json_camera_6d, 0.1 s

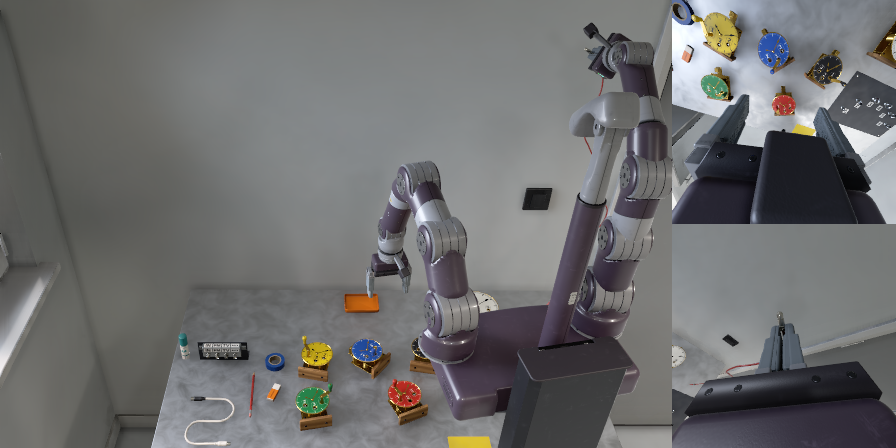R 642 -415 1673, 1 -26 97, 51 -83 -23, 7. L 150 190 1967, -1 81 59, 98 -11 16, 94. Base. Camera 1645, 1 -81 -59
{"right": {"position": [0.642, -0.415, 1.673], "rotation": [-0.863, -0.490, -0.123, 0.505, -0.833, -0.226], "gripper": 0.007}, "left": {"position": [0.150, 0.190, 1.967], "rotation": [-0.195, -0.577, 0.793, 0.981, -0.108, 0.163], "gripper": 0.094}, "base": [0.000, 0.000, 0.000]}

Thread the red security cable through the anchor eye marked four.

{"right": {"position": [0.642, -0.415, 1.673], "rotation": [-0.863, -0.489, -0.123, 0.505, -0.833, -0.227], "gripper": 0.000}, "left": {"position": [0.150, 0.190, 1.967], "rotation": [-0.195, -0.577, 0.793, 0.981, -0.108, 0.163], "gripper": 0.094}, "base": [0.000, 0.000, 0.000]}
